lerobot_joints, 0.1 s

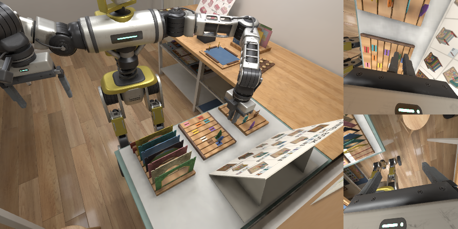R joints -6 119 29 126 -54 89 -135, 298 -286 340, 0 0 -100, 0 -100 0, 110. L joints 88 67 -98 104 87 -80 -46, 424 333 125, 0 -1 -100, 99 13 0, 14. Torso joints 438. Base. Camera 795 -110 700, -62 27 -73, 38 92 2
{"right_j1.pos": -6.0, "right_j2.pos": 118.6, "right_j3.pos": 29.4, "right_j4.pos": 126.3, "right_j5.pos": -54.3, "right_j6.pos": 89.3, "right_j7.pos": -134.8, "right_grip.pos": 100, "left_j1.pos": 87.5, "left_j2.pos": 66.9, "left_j3.pos": -97.8, "left_j4.pos": 103.5, "left_j5.pos": 86.9, "left_j6.pos": -80.2, "left_j7.pos": -45.5, "left_grip.pos": 12, "t1.pos": 438.0, "forward.pos": 0.0, "left.pos": 0.0, "turn_left.pos": 0.0}

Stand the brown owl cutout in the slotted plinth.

{"right_j1.pos": -6.1, "right_j2.pos": 118.6, "right_j3.pos": 29.3, "right_j4.pos": 126.3, "right_j5.pos": -54.4, "right_j6.pos": 89.2, "right_j7.pos": -134.8, "right_grip.pos": 100, "left_j1.pos": 86.6, "left_j2.pos": 73.0, "left_j3.pos": -97.2, "left_j4.pos": 101.0, "left_j5.pos": 87.3, "left_j6.pos": -79.8, "left_j7.pos": -54.2, "left_grip.pos": 12, "t1.pos": 438.0, "forward.pos": -0.2, "left.pos": 0.0, "turn_left.pos": 0.0}
